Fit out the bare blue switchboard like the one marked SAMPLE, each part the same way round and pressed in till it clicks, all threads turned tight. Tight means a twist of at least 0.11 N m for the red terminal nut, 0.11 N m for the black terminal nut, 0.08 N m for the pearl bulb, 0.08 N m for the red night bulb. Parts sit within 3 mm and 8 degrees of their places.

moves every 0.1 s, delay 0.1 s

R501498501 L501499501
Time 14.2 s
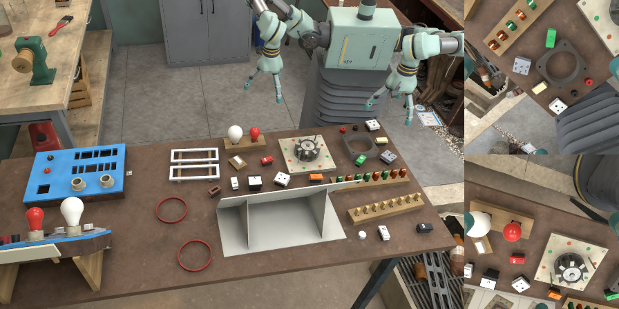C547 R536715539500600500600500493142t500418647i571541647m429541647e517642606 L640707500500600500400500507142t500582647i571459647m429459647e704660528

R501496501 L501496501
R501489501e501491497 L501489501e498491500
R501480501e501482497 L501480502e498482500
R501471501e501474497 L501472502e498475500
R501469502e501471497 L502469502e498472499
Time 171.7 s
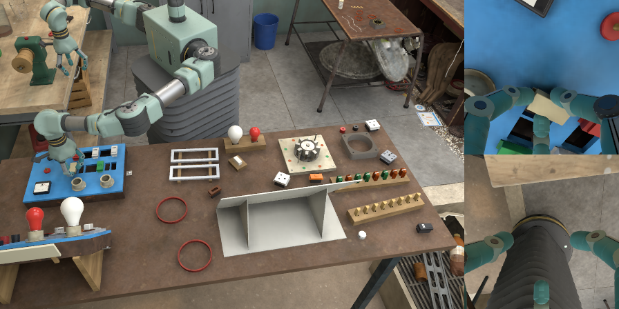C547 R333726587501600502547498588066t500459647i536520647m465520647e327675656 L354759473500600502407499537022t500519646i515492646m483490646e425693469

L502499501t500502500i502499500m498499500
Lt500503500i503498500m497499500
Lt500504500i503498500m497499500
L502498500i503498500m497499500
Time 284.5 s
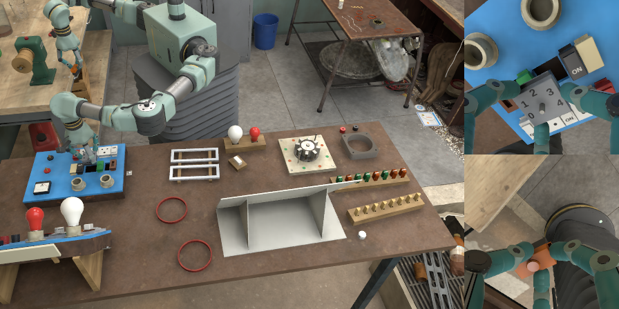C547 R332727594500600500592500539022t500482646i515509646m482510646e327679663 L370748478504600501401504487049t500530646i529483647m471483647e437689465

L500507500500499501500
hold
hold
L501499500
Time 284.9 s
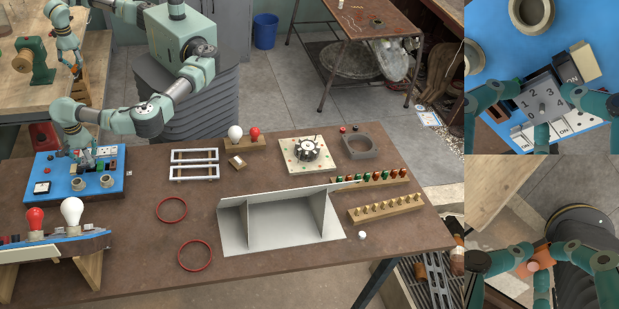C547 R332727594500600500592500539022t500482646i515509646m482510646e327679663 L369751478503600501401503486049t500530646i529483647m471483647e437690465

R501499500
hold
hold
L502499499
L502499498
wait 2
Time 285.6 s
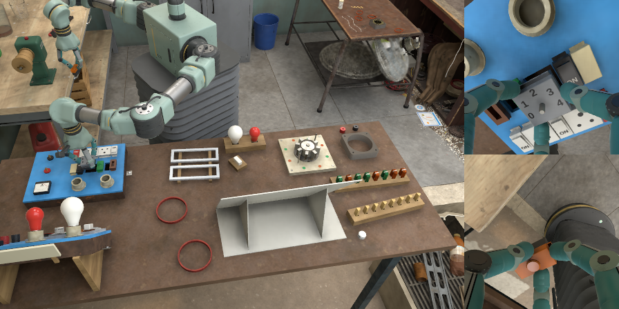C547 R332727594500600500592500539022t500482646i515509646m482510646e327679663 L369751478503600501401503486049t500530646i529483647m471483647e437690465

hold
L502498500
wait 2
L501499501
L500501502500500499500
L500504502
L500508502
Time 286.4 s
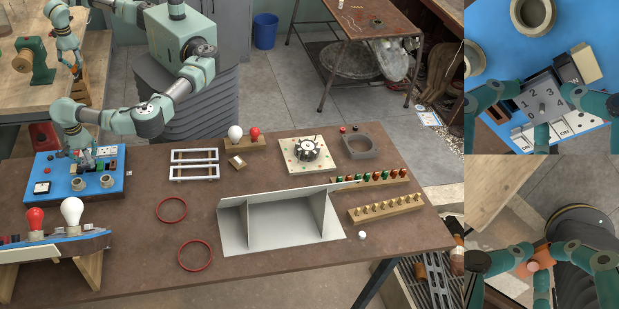C547 R332727594500600500592500539022t500482646i515509646m482510646e327679663 L369752478503600501401503486049t500530646i529483647m471483647e437690465

L501510501
L501511501
L502509500
L502507500
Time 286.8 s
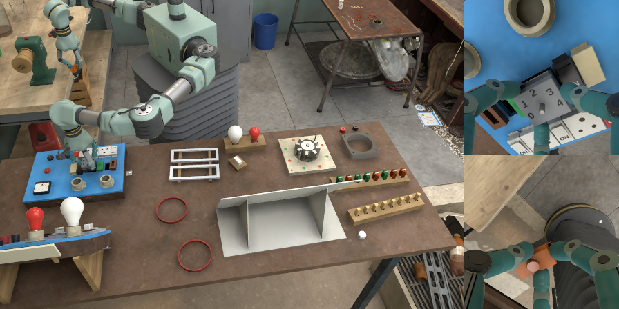C547 R332727594500600500592500539022t500482646i515509646m482510646e327679663 L369755478504600501401504486049t500530646i529483647m471483647e436693466

hold
hold
hold
hold
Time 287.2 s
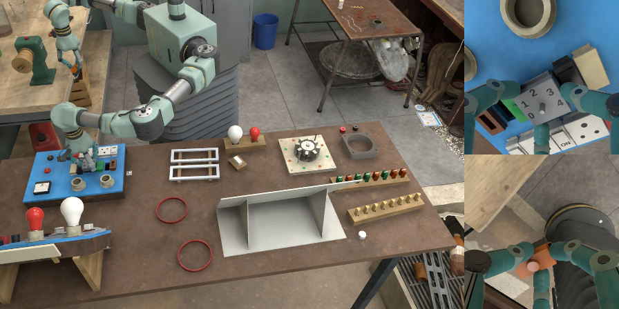C547 R332727594500600500592500539022t500482646i515509646m482510646e327679663 L369756478504600501401504486049t500530646i529483647m471483647e436693465

Lt500493498i489506496m511506496
Lt500497499i496502499m504502499
Lt500501500i501500500m499500500
Lt500502500i502499500m498499500
Lt500503500i503498500m497498500
Lt500504500i504498500m496498500
Lt500504500i502499500m498498500
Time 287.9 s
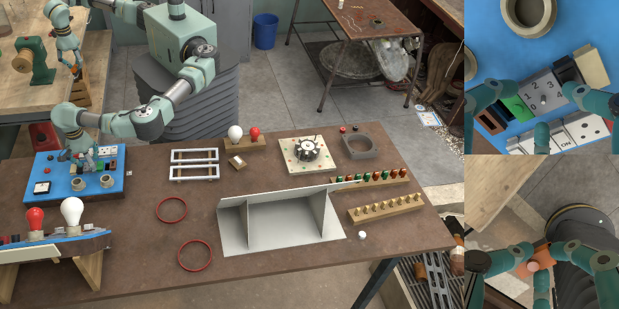C547 R332727594500600500592500539022t500482646i515509646m482510646e327679663 L369756478504600501401504486055t500534646i532481647m468482647e436693465

Lt500504500
L501498501
L501495501500500501500
L501490501499500503500
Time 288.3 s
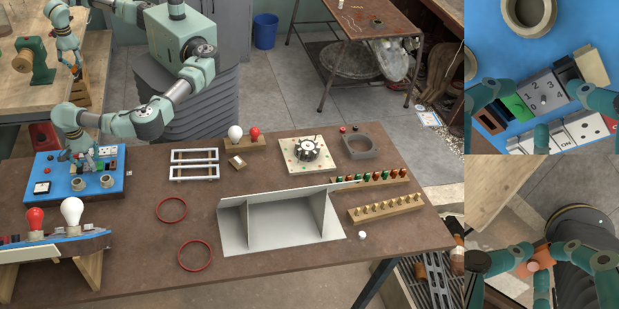C547 R332727594500600500592500539022t500482646i515509646m482510646e327679663 L369756478504600501401504486059t500537646i533481647m467481647e436693465

L501487500
L501486500499500504500
hold
Rt499511495i491494495m513490493
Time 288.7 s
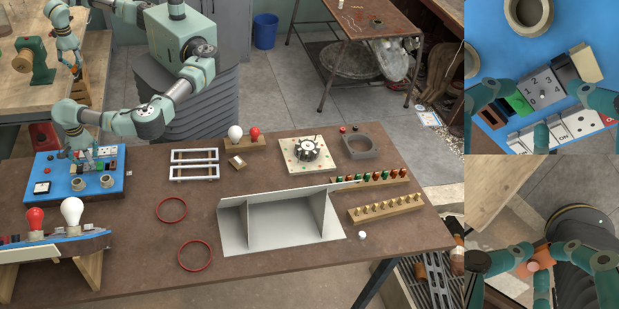C547 R332727594500600500592500539022t500482646i515509646m482510646e327679663 L369753479500600500401500486059t500538646i533481647m467481647e438692465

L501497500
hold
hold
Lt500493501i493504500m508505500
Lt500489501i489506500m511507500
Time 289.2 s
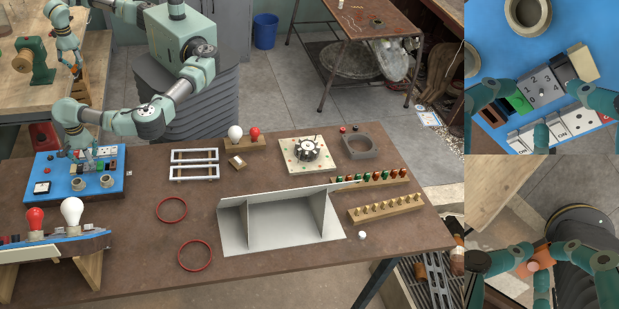C547 R332727594500600500592500539022t500482646i515509646m482510646e327679663 L369752478500600500401500486057t500536646i532482647m468481647e438691464

Lt500489501i489506500m511507500
Lt500487500i489506500m512507500
Lt500497499i497502499m504502499
Lt500493497i492505497m509505496
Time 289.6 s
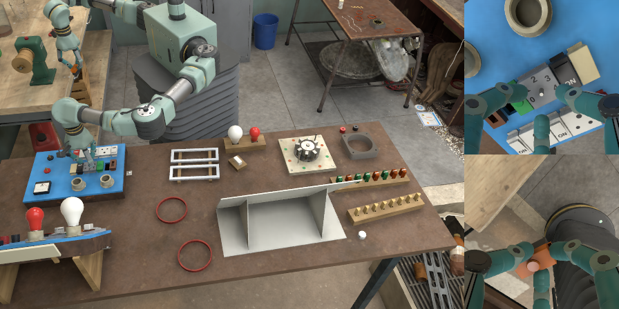C547 R332727594500600500592500539022t500482646i515509646m482510646e327679663 L369752478500600500401500486028t500522647i520488647m481489647e438691464

Lt500498499i498501499m502501499
Lt500494499i495503498m506503498
Lt500493498i492505497m508505497
Lt500500501i500500501m500500501
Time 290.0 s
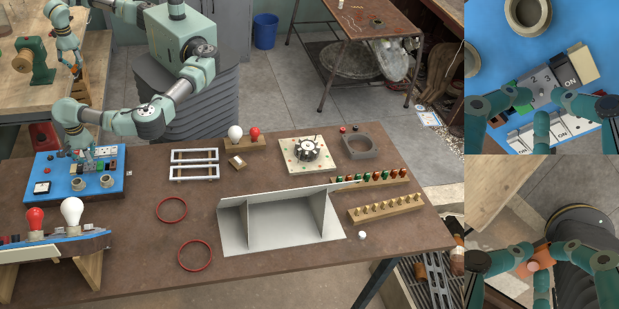C547 R332727594500600500592500539022t500482646i515509646m482510646e327679663 L369752478500600500401500486016t500517645i514492644m487493644e438691464

Lt500501501i501500501m499500501
Lt500497499i497502499m503502499
L502500500t500500501i500500501m500500501
L502503500t500496499i495503498m505503498
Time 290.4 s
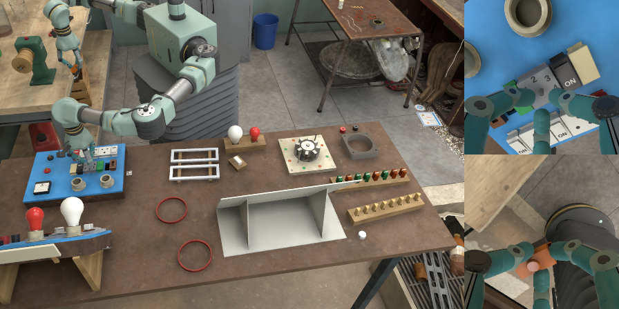C547 R332727594500600500592500539022t500482646i515509646m482510646e327679663 L369752478500600500401500486012t500515645i512493644m489494644e438691464

L502508500t500503501i503498502m495497502
L501512500t500502501i503498502
L501514500m495497502
L501513500
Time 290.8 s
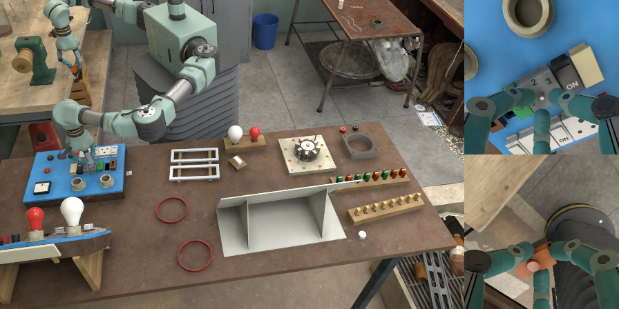C547 R332727594500600500592500539022t500482646i515509646m482510646e327679663 L369756478500600500401500486018t500518646i515492646m485492646e438693465

L501511500
L501510500
L502512500
L502515500
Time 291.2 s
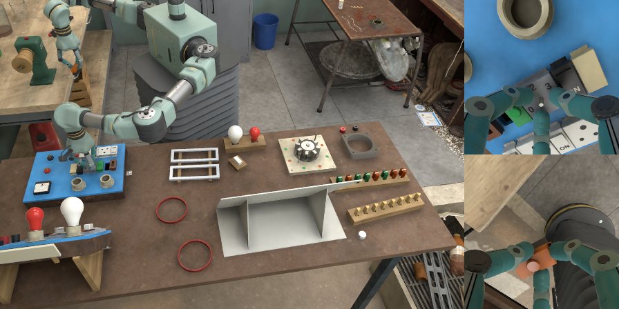C547 R333727594500600500592500539022t500482646i515509646m482510646e327679663 L368757478499600499401499486019t500517646i515491646m485491646e438695465

L502517500
L502518500t500501501m499500501
Rt499512495i491495495 L502519500
Lt500501501
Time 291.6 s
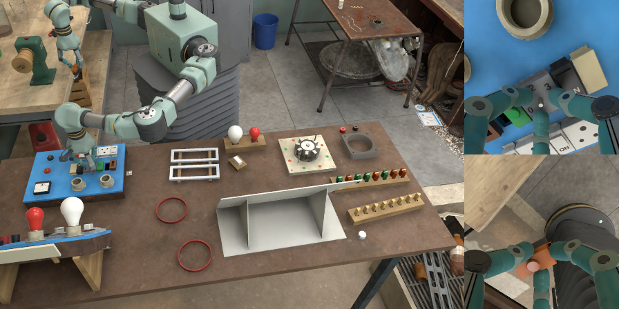C547 R333727594500600500592500539022t500482646i515509646m482510646e327679663 L368758478499600499401499486019t500517646i516490646m485491646e438695465

Lt500496499i495504498m505503498
Rt499511495 Lt500492496i490507495m510507495
Lt500491496i487508494m512508494
Li491507495
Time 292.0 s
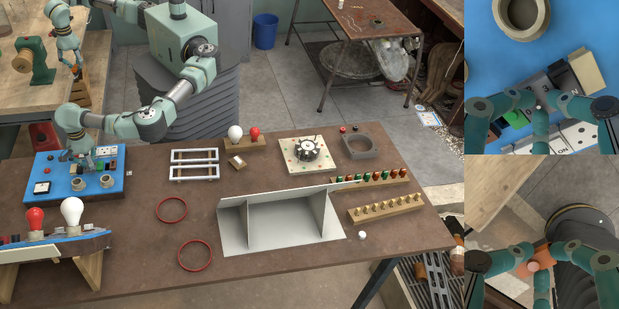C547 R332727594500600500592500539022t500482646i515509646m482511646e327679663 L367759478498600499401498486006t500512642i509493642m491494642e437696465

Li494505497
L506511501t500499501i496503499m504502499
L505504500t500507503i503498502m497497502
L508492500501501497500t500515504i510493504m489492504
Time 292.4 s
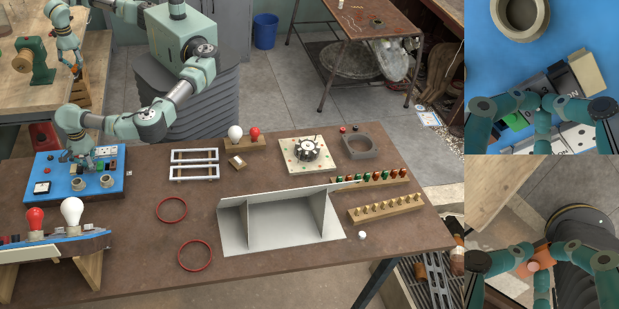C547 R332727594500600500592500539022t500482646i515509646m482511646e327679663 L368759478498600499401498486003t500509642i509496642m491497642e438696465

L513477500t500517505i513491505m486490505
L525464500501502499500t500517505i514490505m486490505
L541456501501502499500i508495502m492495502
L556456502t500502501i503499501m498499501
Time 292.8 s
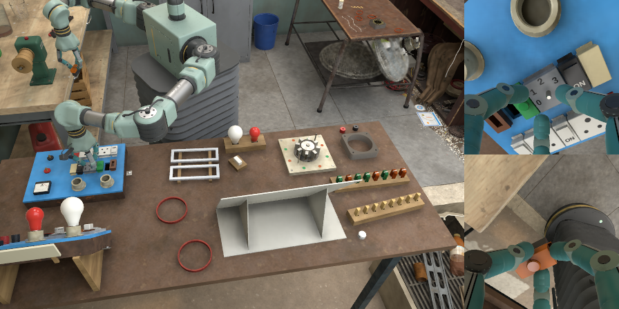C547 R332727594500600500592500539022t500482646i515509646m482511646e327679663 L374751478500600500401500487037t500527647i523486647m477487647e443690462

L567460501500502499500t500499500e555482482
L571462500500502499500i499501500
L573464500500502499500
L573464500501502499500
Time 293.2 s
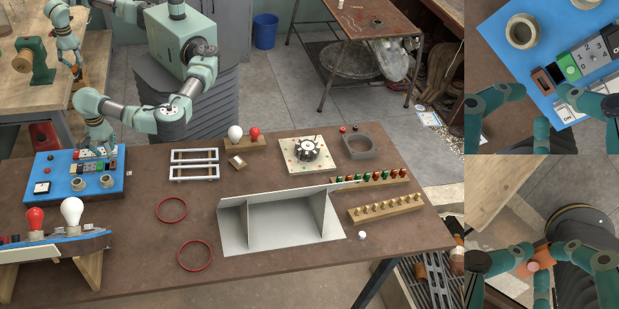C547 R332727594500600500592500539022t500482646i515509646m482511646e327679663 L394739478501600500401501489037t500526647i523487647m477487647e461684457

L574464501501502499500
L569466501501502499500
L562469501501502499500
L547477501
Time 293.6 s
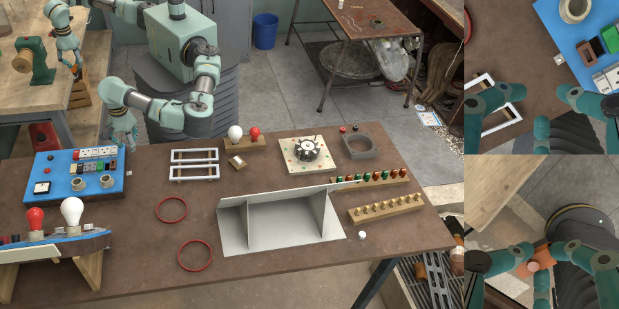C547 R332727594500600500592500539022t500482646i515509646m482511646e327679663 L415729478501600501400501491036t500526647i523487647m477487647e481679455

L529486501
hold
hold
hold
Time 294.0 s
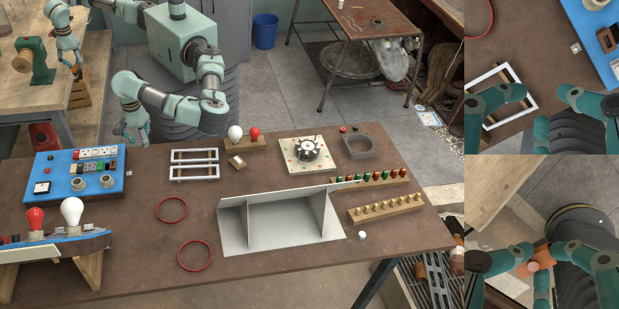C547 R332727594500600500592500539022t500482646i515509646m482511646e327679663 L422725478502600501400502492036t500526647i523487647m477487647e488678456

hold
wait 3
L500499501
hold
hold
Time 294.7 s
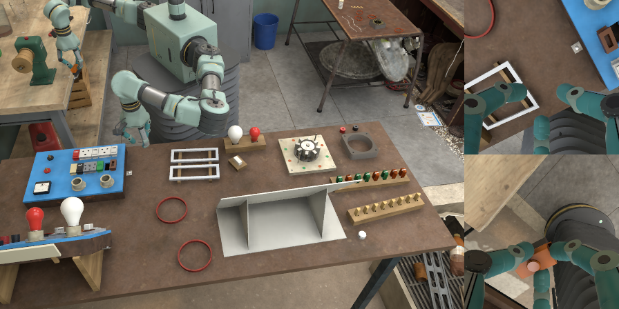C547 R332727594500600500592500539022t500482646i515509646m482511646e327679663 L423725478502600501400502492036t500526647i523487647m477487647e487678456

hold
hold
B499501506
B497504516
B494508528
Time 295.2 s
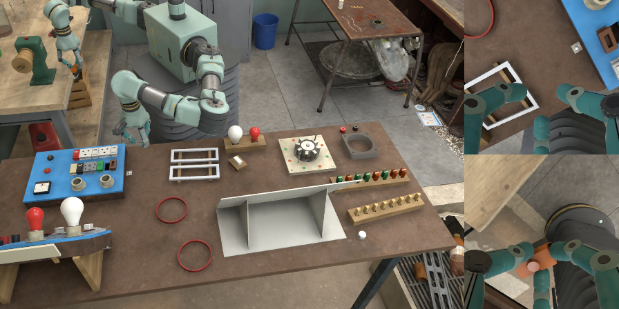C547 R332727593500600500592500540022t500482646i515509646m482511646e327679660 L424725478502600501400502491036t500526647i523487647m477487647e491678456

L503499500500500500500 B491511539
L504499499 B489513549
B487515559
B485517566
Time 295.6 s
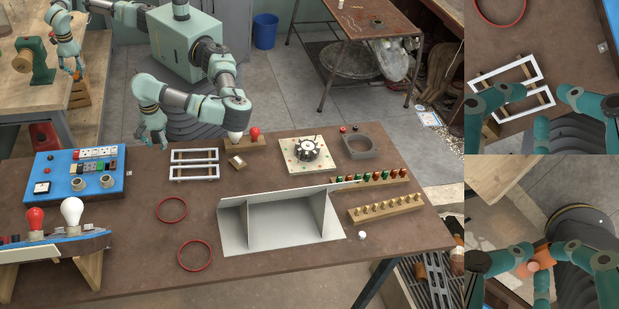C547 R340727576500600500586500551022t500482646i515509646m482511646e326679641 L445725474502600501402502479036t500526647i523487647m477487647e516678462

B484518572
B483519577
B482520580
B500500498
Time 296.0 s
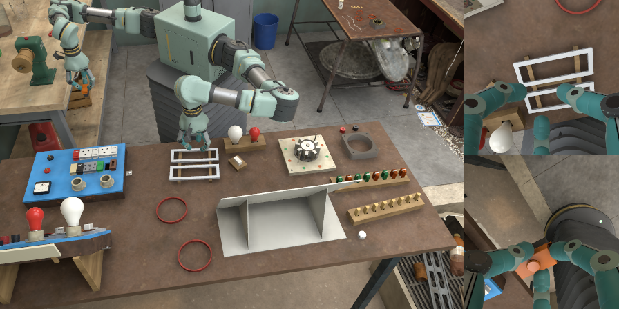C547 R355726555499600500575500566022t500482646i515509646m482511646e327679620 L477725473501600502408501461036t500526647i523487647m477487647e543678471

R491504500
hold
hold
hold
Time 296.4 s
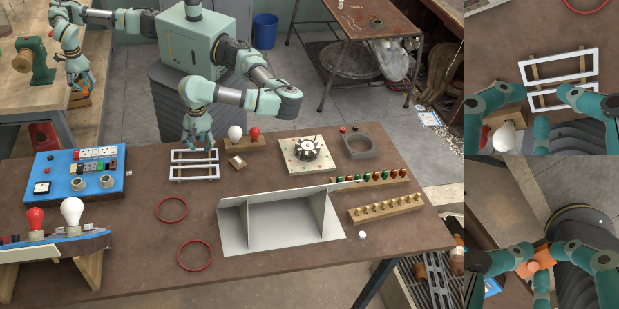C547 R353727555500600500576500565022t500482646i515509646m482511646e328679619 L474726472502600502408503462036t500526647i523487647m477487647e544678472

hold
L501499500
hold
hold
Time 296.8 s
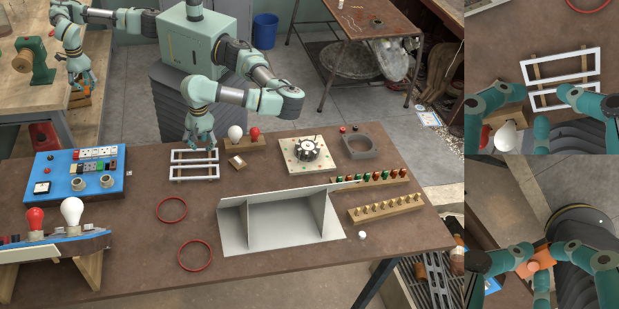C547 R354727555500600500576500566022t500482646i515509646m482511646e328679619 L476725473502600502408502462036t500526647i523487647m477487647e544678472

R500499501
hold
hold
Rt499511495m512490494
hold
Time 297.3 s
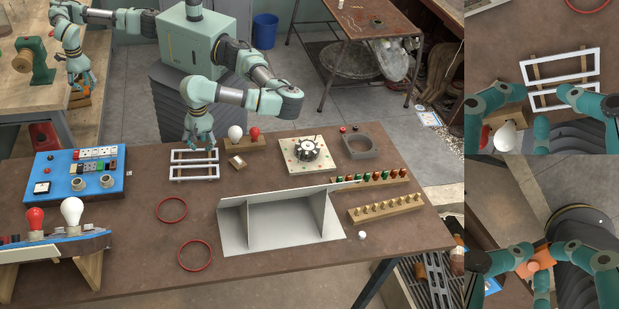C547 R354727555500600500576500566022t500482646i515509646m482511646e328679619 L475725473502600502408502462036t500526647i523487647m477487647e544678472

Rt499512494m512489493
Rt499512495m514489493
B498501507
Rt499511495m512489493 B492503522
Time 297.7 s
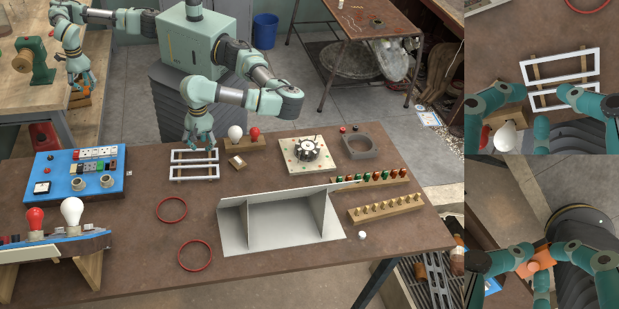C547 R354727555500600500576500566022t500482646i515509646m482511646e328679619 L475725473502600502408502462036t500526647i523487647m477487647e545678472

B485506541
B480508554
B478509559
B480508556
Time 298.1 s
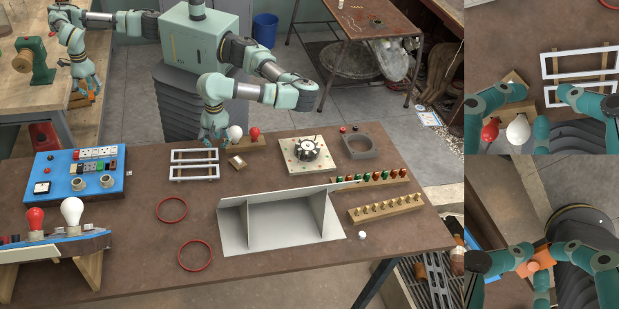C547 R365727545500600500567500575022t500482646i515509646m482510646e332679603 L496725479502600502413502450036t500526647i523487647m477487647e568678489

B484506546
B490503528
B496502514
B499505517
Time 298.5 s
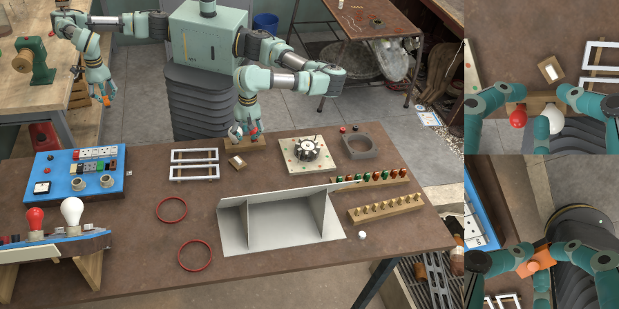C547 R378726537500600500558500582022t500482646i515509646m482510646e336679593 L515725486501600502419502441036t500526647i523487647m477487647e581678501

B498511533
B497517550
B496520558
B495519558
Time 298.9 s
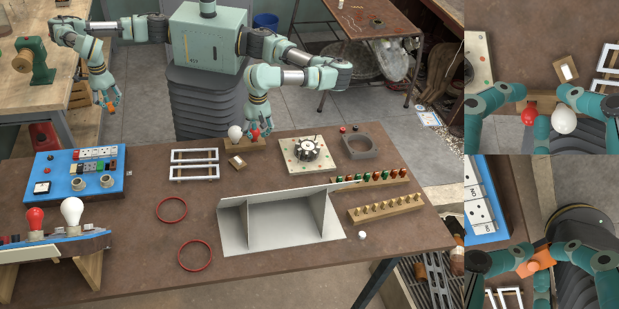C547 R389727525500600500549500587022t500482646i515509646m482510646e345678573 L531725490502600502426503432036t500526647i523487647m477487647e600678515

B496516550
B498511535
B499505516
hold
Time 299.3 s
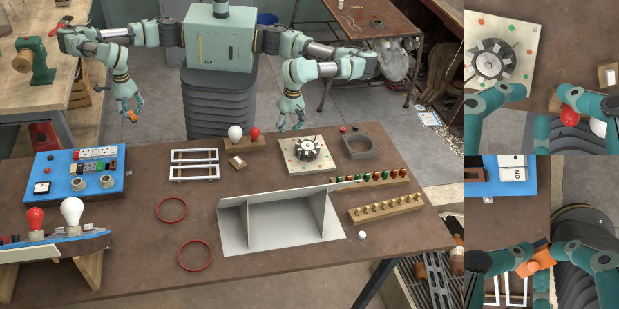C547 R407726514499600500537500593022t500482646i515509646m482510646e353679559 L553725497500600502436502423036t500526647i523487647m477487647e613678527

hold
hold
hold
hold
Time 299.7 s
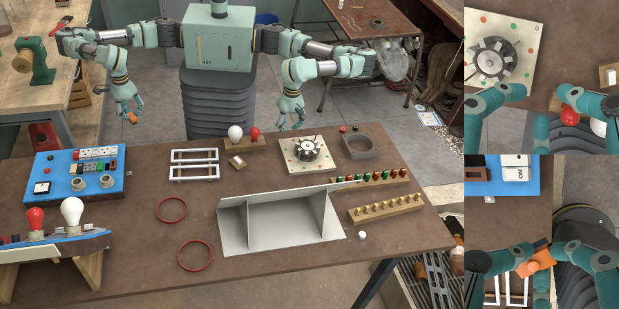C547 R406727514500600500537500593022t500482646i515509646m482510646e353679559 L551725497501600502436502423036t500526647i523487647m477487647e613678527

hold
hold
hold
R490506489500505500500
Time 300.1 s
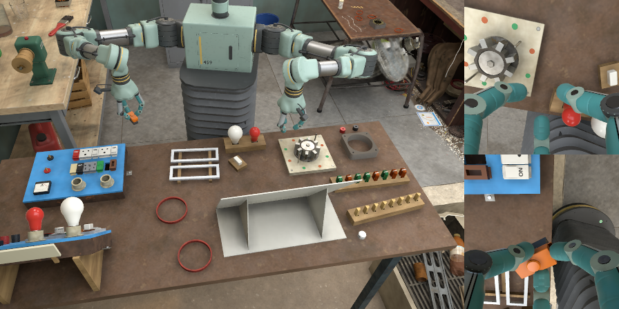C547 R406727514500600500537500593022t500482646i515509646m482510646e353679559 L552725497501600502436502423036t500526647i523487647m477487647e613678527

R480513475500510500500
R468522458500517500500
R459529446500521499500t499511495m513490493
R454533441499524499500
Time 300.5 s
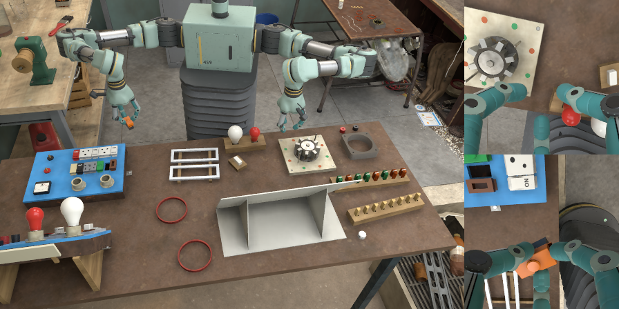C547 R400731506500600500547500588022t500482646i515509646m482510646e354681557 L552725497501600502436502423036t500526647i523487647m477487647e613678527

R453536440499525500500
R458538448499526500500
R466539459499524500500
R479534475499519500500
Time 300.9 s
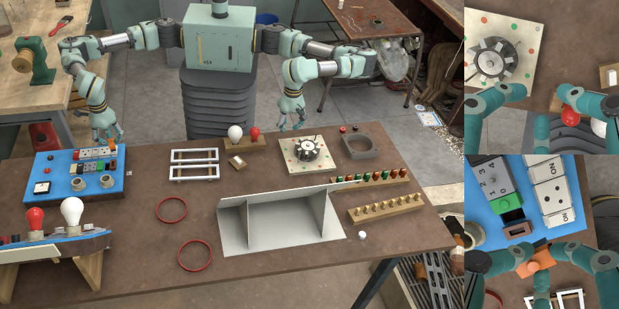C547 R386742488502600500568499573022t500482646i515509646m482511646e356687552 L552725497501600502436502424036t500526647i523487647m477487647e613678527

R489527487499513501500
R496516496
R499508499
hold
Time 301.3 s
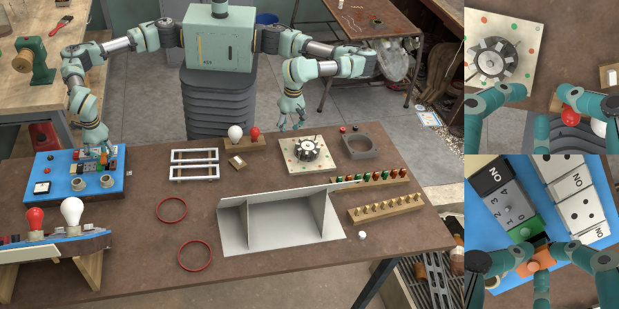C547 R382751483501600500578499563022t500482646i515509646m482511646e357691550 L552725497501600502436502424036t500526647i523487647m477487647e613678527

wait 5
R501499501
hold
hold
R502499501
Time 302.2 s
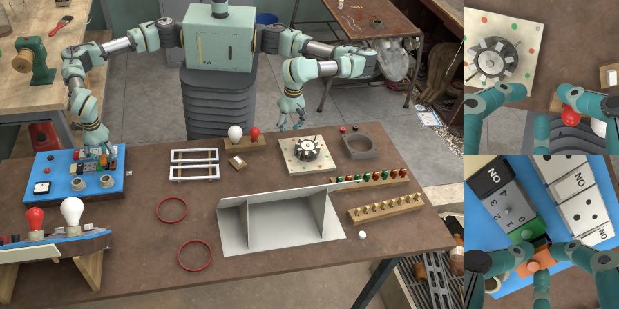C547 R382752483501600499578500562022t500482646i515509646m482511646e357691550 L552725497501600502436502424036t500526647i523487647m477487647e613678527

R502500502499499500500
R502503502
R501505502
R500508501
R500509501
